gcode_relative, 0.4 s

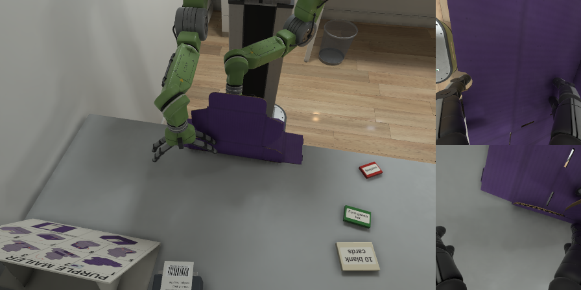R 631 -158 845, -1 1 -100, -33 94 1, 126, tips 19 -102 127, 18 102 129, -18 100 130, -18 -100 130. L 443 -33 778, 39 1 -92, 92 3 39, 126, tips 18 82 142, 18 -73 146, -18 -75 145, -18 82 142. Base. Camera 1117 85 1643, -55 -14 -82, -20 98 -3

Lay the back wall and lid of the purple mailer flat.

T1 G91 G1 X19.6 Y1.0 Z-1.0
T1 M100 (index) 0.0 1.3 -0.6
T2 G91 G1 X-3.7 Y-0.1 Z15.0 A-0.5 B10.3 C-0.2 S126.1
T2 M100 (thumb) 0.0 0.2 0.5
T2 M100 (index) 0.0 -1.7 0.0
T2 M100 (middle) 0.0 -0.7 0.6
T2 M100 (ring) 0.0 0.0 0.5
